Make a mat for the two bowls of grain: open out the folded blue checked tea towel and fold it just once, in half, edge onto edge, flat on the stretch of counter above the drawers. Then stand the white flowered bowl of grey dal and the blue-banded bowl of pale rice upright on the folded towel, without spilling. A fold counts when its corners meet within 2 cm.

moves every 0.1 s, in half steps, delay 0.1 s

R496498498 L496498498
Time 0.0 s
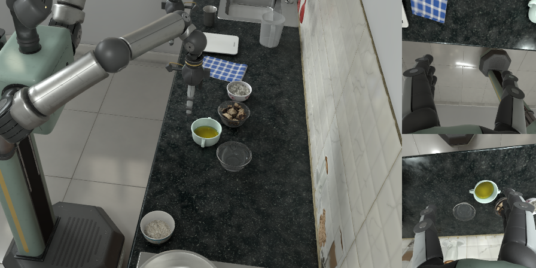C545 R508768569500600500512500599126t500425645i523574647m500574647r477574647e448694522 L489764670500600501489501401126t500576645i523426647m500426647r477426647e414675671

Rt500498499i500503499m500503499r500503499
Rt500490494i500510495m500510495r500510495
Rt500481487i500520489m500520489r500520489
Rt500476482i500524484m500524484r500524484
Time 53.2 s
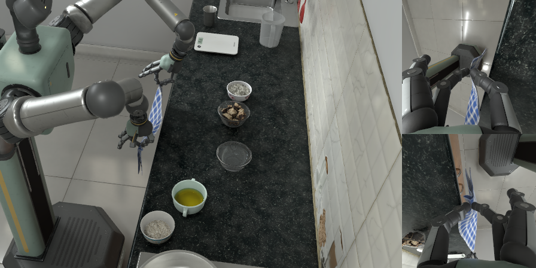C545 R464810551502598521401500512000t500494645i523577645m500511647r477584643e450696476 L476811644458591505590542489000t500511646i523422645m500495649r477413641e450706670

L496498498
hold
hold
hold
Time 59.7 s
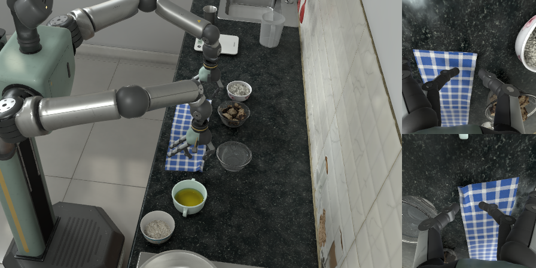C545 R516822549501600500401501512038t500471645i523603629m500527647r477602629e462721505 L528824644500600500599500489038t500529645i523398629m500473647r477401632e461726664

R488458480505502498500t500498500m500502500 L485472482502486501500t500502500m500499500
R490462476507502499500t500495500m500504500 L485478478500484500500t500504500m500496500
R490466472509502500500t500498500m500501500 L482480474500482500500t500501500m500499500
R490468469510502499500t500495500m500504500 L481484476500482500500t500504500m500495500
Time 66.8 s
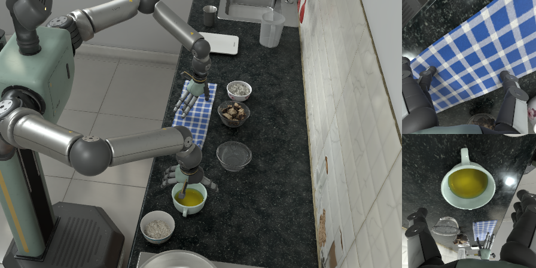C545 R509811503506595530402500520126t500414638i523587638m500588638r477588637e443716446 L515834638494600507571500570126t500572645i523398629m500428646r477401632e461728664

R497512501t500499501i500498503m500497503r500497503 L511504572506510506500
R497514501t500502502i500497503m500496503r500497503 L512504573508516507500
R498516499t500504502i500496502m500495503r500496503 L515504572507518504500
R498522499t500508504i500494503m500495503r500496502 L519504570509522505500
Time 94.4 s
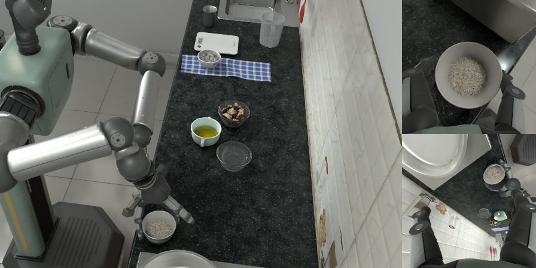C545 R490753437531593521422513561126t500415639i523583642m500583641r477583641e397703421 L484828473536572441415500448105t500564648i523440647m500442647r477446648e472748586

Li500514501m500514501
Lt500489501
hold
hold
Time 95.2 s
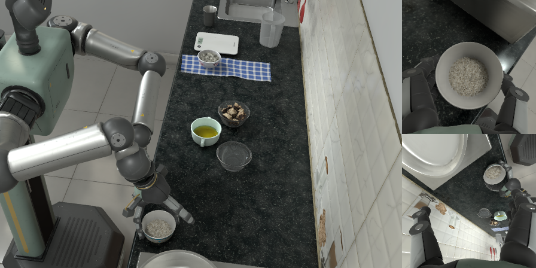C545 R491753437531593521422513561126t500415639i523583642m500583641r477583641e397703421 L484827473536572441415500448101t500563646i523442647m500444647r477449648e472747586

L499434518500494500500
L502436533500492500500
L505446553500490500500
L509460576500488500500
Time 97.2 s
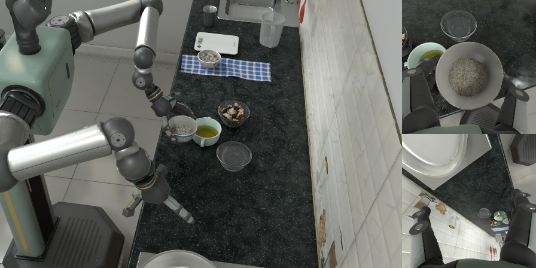C545 R490753437531593521422513561126t500415639i523583642m500583641r477583641e397703421 L501803568563572471459500409101t500563646i523442647m500444647r477449648e464730661

L522498610500478500500e438506575
L525498608501478498500e438510567
L528500607501478498500e435512560
L533502607500478500500e433514555
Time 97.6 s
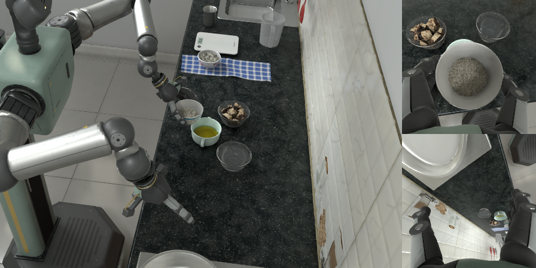C545 R490753437531593521422513561126t500415639i523583642m500583641r477583641e397703421 L506803592567572482474500403101t500563646i523442647m500444647r477449648e451732677

L536500604500478500500e441512545
L541500605500478500500e448510537
L543504601500480500500e454510530
L546504598501480498500e465508522
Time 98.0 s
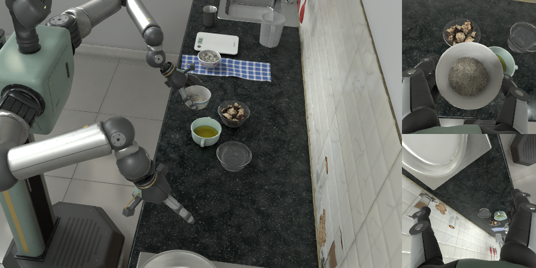C545 R491753437531593521422513561126t500415639i523583642m500583641r477583641e397703421 L515804615569572494491500400101t500563646i523442647m500444647r477449648e437734688

L549504598501480498500e473506515
L547504597500480500500e481504510
L550504600500480500500e487500507
L550502596501480498500e495502502
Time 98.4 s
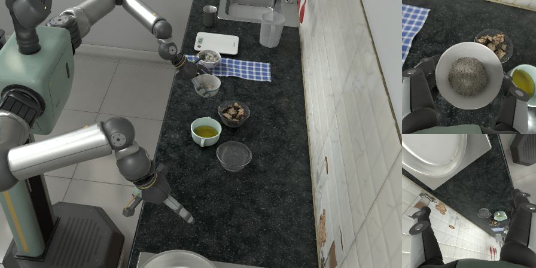C545 R491753437531593521422513561126t500415639i523583642m500583641r477583641e397703421 L526806637569572504506500400101t500563646i523442647m500444647r477449648e430736692

L550504596501480498500m500511500e501504498
L549506593500482500500
L552506588500484500500
L551508585500484500500
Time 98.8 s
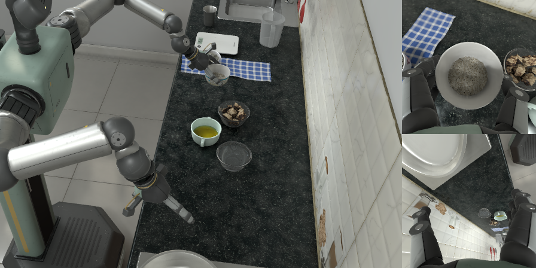C545 R491753438531593520422513561126t500415639i523583642m500583641r477583641e397703421 L537807659568572514520500402101t500563646i523442647m500444647r477449648e429736693

L553508582501486498500
L552510579501486498500
L554510580501486498500
L555510578501488498500
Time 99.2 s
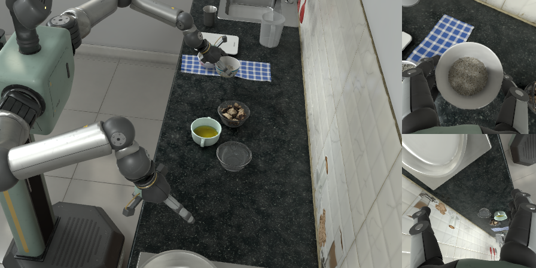C545 R491753438531593520422513561126t500415639i523583642m500583641r477583641e397703421 L549810677566572522531500405101t500563646i523442647m500444647r477449648e434737690

L555512578501488498500e551500466
L553512577500488500500e556504460
L554508576500488500500
L551514574500488500500
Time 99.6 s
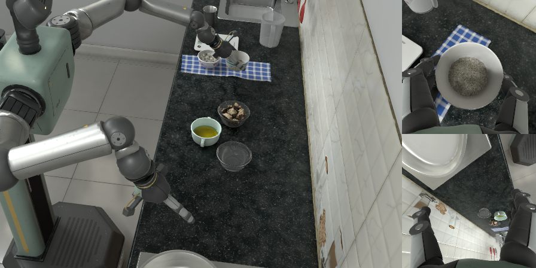C545 R491753438531593520422513561126t500415639i523583642m500583641r477583641e397703421 L562813695564572527539500408101t500563646i523442647m500444647r477449648e444738684

L548518567501488498500
L535530549501492498500e565534428
L521538528501494498500e553538433
L508538511
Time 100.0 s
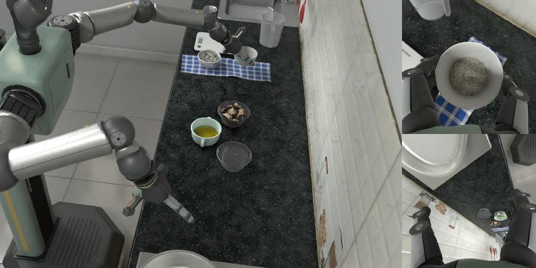C545 R491753438531593520422513561126t500415639i523583642m500583641r477583641e397703421 L573819710561572532546500411101t500563646i523442647m500444647r477449648e457744670

L497538501
L494530499
L495522497
L496510498
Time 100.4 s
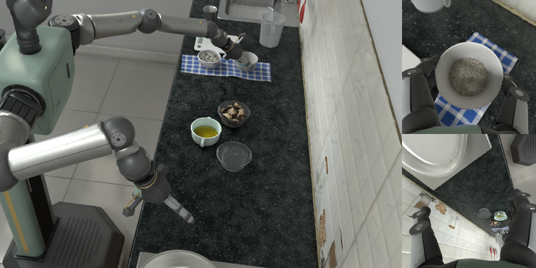C545 R491753438531593520422513561126t500415639i523583642m500583641r477583641e397703421 L574827711561572533548500412101t500563646i523442647m500444647r477449648e461750664

hold
hold
hold
hold
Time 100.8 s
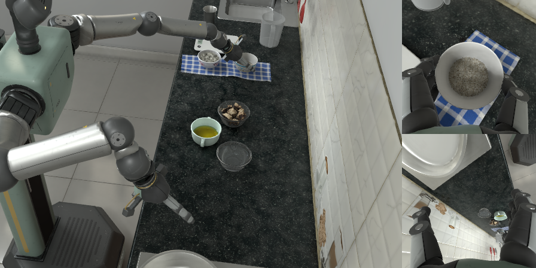C545 R490753437531593521422513561126t500415639i523583642m500583641r477583641e397703421 L574828711561572534548500412101t500563646i523442647m500444647r477449648e462752662

Lt500492502i500508501m500507501r500502500
L495502497t500498500i500502500m500502500r500501500
Lt500501500i500499500m500499500r500499500
hold
Lt500501500i500499500m500499500r500499500
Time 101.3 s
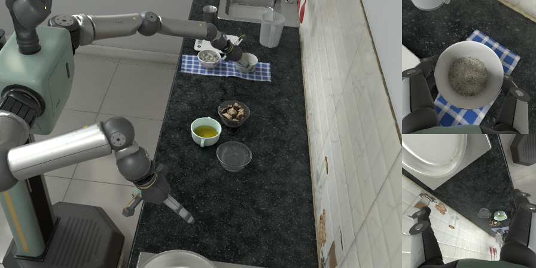C545 R490753437531593520422513561126t500415639i523583642m500583641r477583641e397703421 L574829711561572534548500412103t500563646i523441647m500443646r477449648e462752663

L496496500t500501500i500499500m500499500r500498500
Lt500504500i500496500m500496500r500495500
Lt500507500i500493500m500491500r500489500
Lt500509499i500490500m500489500r500484499
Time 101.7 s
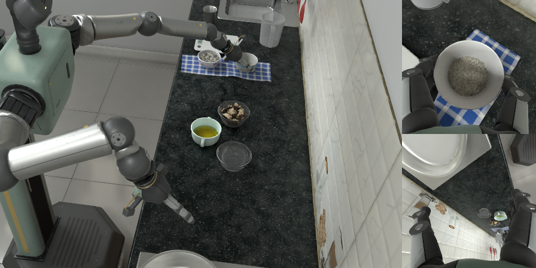C545 R491753438531593520422513561126t500415639i523583642m500583641r477583641e397703421 L574829711561572533548500412107t500566645i523439647m500441647r477446648e462752663

Lm500490500r500486499
Lt500503500
Lt500499500m500498500
Lt500499500
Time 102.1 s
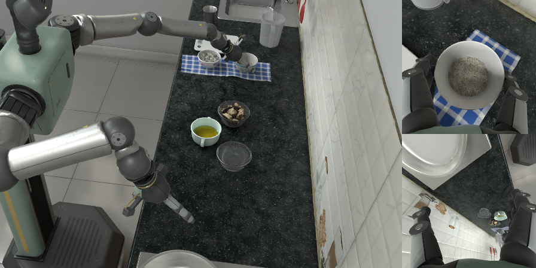C545 R491753438531593520422513561126t500415639i523583642m500583641r477583641e397703421 L574829711561572533548500412126t500574645i523429647m500429646r477430647e462752663

hold
hold
hold
hold
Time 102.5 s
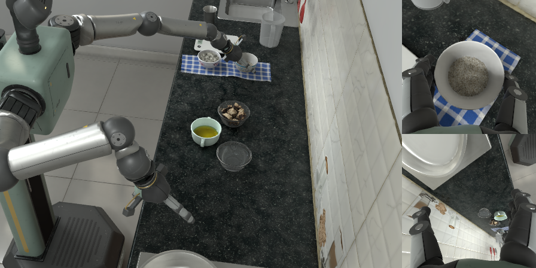C545 R491753438531593520422513561126t500415639i523583642m500583641r477583641e397703421 L574829711561572533548500412126t500572645i523429647m500429647r477429647e462752663

hold
L495496497
L494496494
hold
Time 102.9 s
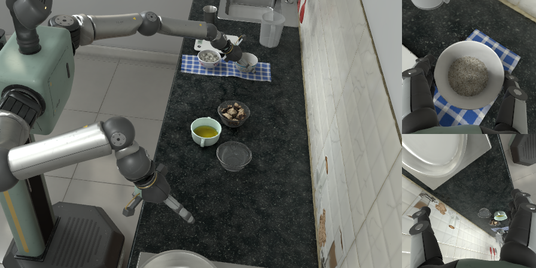C545 R491753438531593520422513561126t500415639i523583642m500583641r477583641e397703421 L574829711561572533548500412126t500572645i523429647m500429647r477429647e461752663

hold
L496494498
L496476498t500501500i500499500m500499500r500499500
L496452500t500502500r500498500
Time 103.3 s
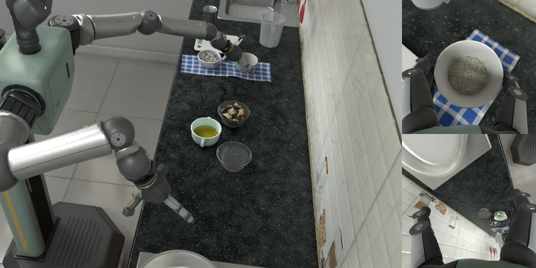C545 R491753438531593520422513561126t500415639i523583642m500583641r477583641e397703421 L574828711561572533548500412126t500572645i523429647m500429647r477429647e461751664

L493432501t500502500i500498500m500498500r500498500
L489424494499502502500i500499500m500499500
L472432480497502505500t500501500i500499500m500499500r500499500
L454442463496502507500t500501500i500499500m500499500
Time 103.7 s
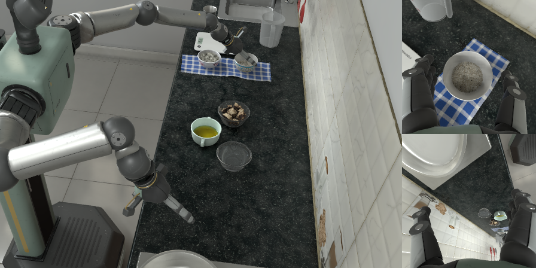C545 R490753438531593520422513561126t500415639i523583642m500583641r477583641e397703421 L573816710561572533547500412126t500575645i523427646m500427646r477427647e458742670

L433454447495502509500
L421462436493504512500
L416466433492504514500
L414468432492504514500
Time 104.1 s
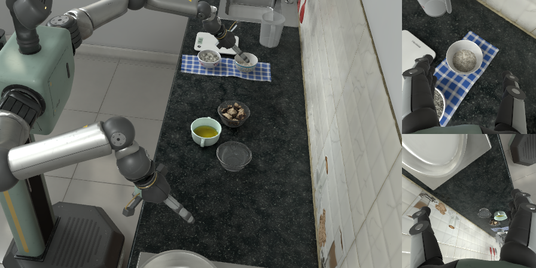C545 R491753438531593521422513561126t500415639i523583642m500583641r477583641e397703421 L562807701558576530546500411126t500576645i523426646m500426646r477426647e446733682

L415468430494504515500
L417468431494504515500
L417468431492504514500
L416468433491504516500
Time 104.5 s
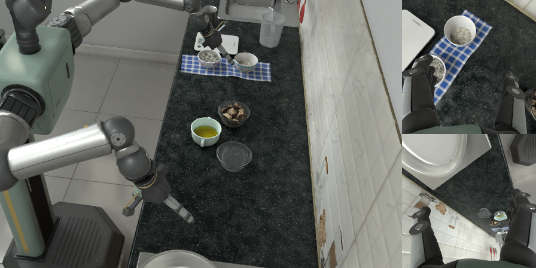C545 R491753438531593520422513561126t500415639i523583642m500583641r477583641e397703421 L542799685550583524543501410126t500576645i523426646m500426646r477426647e436730689

L418468434491504516500
L423472437494504515500
L437478449496502511500e496482500
L456484464495500509500e496476498
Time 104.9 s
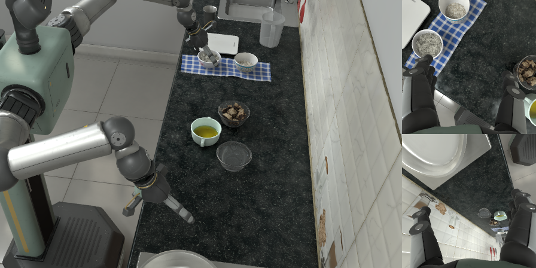C545 R490753438531593520422513561126t500415639i523583642m500583641r477583641e397703421 L525792671542589519540500408126t500576645i523426646m500426646r477426647e430728692

L477492483
hold
hold
hold
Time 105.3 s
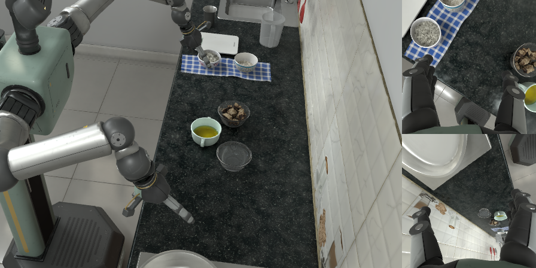C545 R490753437531593521422513561126t500415639i523583642m500583641r477583641e397703421 L519790666539590517540500408126t500576645i523426646m500426646r477426647e429725692

hold
hold
hold
hold
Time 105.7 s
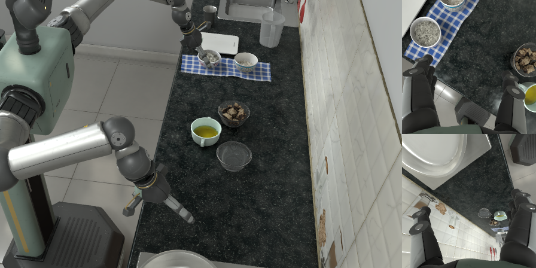C545 R491753438531593520422513561126t500415639i523583642m500583641r477583641e397703421 L519790666539591517540500408126t500576645i523426646m500426646r477426647e429725692

hold
hold
hold
L498498499
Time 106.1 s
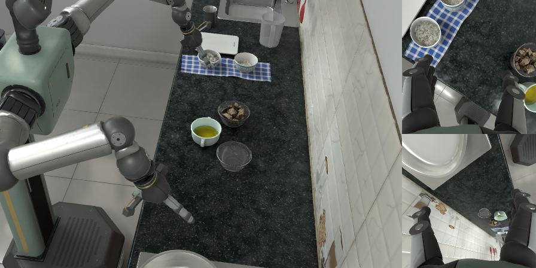C545 R491753438531593520422513561126t500415639i523583642m500583641r477583641e397703421 L519790666539591517540500408126t500576645i523426646m500426646r477426647e429725692

done
